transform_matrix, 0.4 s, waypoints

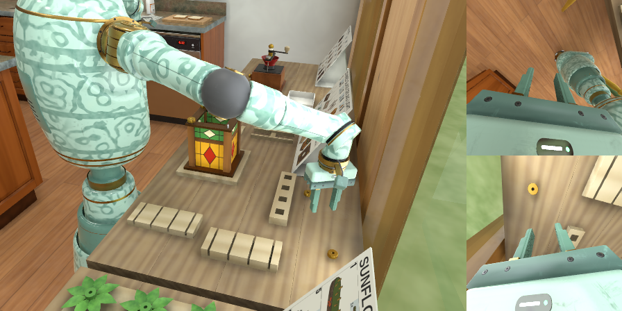R 371 -618 909, 0 2 -100, -92 40 0, 42. L 301 406 1042, 2 0 -100, -16 -99 -1, 42. Base. Camera -228 -1060 1468, 50 70 -51, 82 -57 3
right matrix: -0.396 -0.918 0.005 0.371 -0.918 0.396 0.015 -0.618 -0.016 0.002 -1.000 0.909; gripper: 0.042
left matrix: 0.987 -0.160 0.017 0.301 -0.160 -0.987 0.003 0.406 0.016 -0.005 -1.000 1.042; gripper: 0.042
base: 0.000 0.000 0.000

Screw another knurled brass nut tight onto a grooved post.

right matrix: -0.350 -0.936 0.014 0.373 -0.937 0.350 -0.002 -0.639 -0.003 -0.014 -1.000 0.862
left matrix: 0.987 -0.160 0.016 0.301 -0.160 -0.987 0.003 0.406 0.015 -0.006 -1.000 1.042
